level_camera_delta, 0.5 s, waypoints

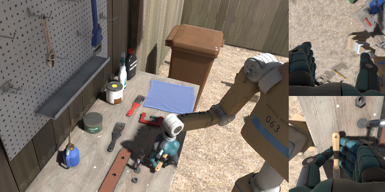R 171 1069 855, -7 100 4, -88 -8 47, 16, tips 0 -25 180, 43 17 183, 14 17 183, -14 17 183, -43 17 183. L 582 397 -8, 0 100 0, -45 0 89, 156, tips 0 97 180, 43 -93 183, 14 -93 183, -14 -93 183, -43 -93 183. Camera 1110, 5 61 79, 100 -8 0

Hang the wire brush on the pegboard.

R500488500500501500485t500522492i500491497m500491497r500491497l500491497 L500500499500500500500
